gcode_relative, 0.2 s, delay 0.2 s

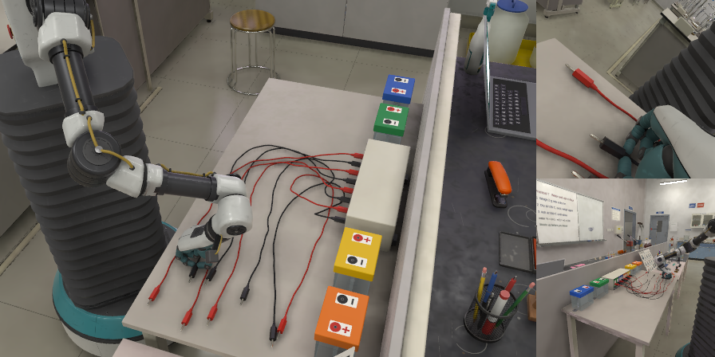R 147 -536 -5, 0 0 -100, -76 65 0, 0, tips 18 36 106, 19 53 106, 7 44 67, -10 40 59, -21 40 54. Base. Camera -25 -1337 1019, 31 67 -67, 91 -41 0

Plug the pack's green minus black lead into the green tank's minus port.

G91 G1 X0.6 Y-0.3 Z2.4
M100 (middle) 0.0 0.0 -1.5
M100 (little) 0.1 -0.2 -1.1
